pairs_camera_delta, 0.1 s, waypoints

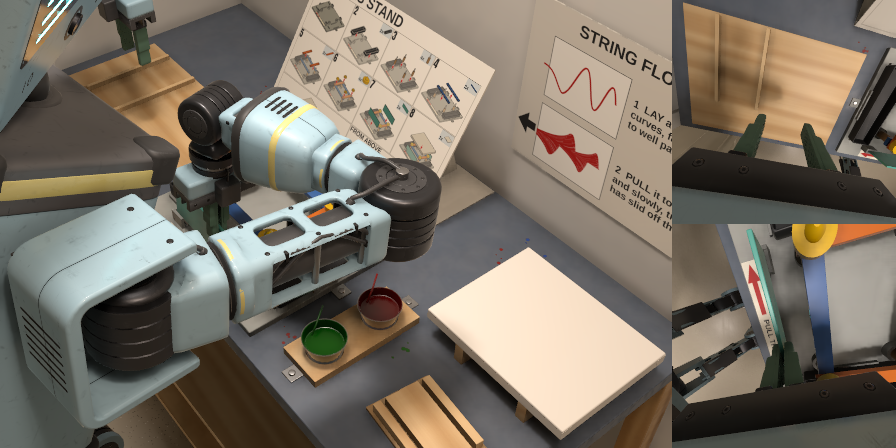R -179 7 1314, -6 75 66, 79 -36 49, 4. L -347 -302 1516, 1 71 70, 61 55 -57, 50. Base. Camera 995, -1 -72 -69

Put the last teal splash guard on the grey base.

R: position x=-4 y=+13 z=+9 rotation rx=+2.9 ry=+2.7 rz=-2.8 grip=-4 | L: position x=+0 y=+0 z=+0 rotation rx=+0.1 ry=+0.3 rz=+0.4 | base forward=+0 left=+0 turn_left=+0.0
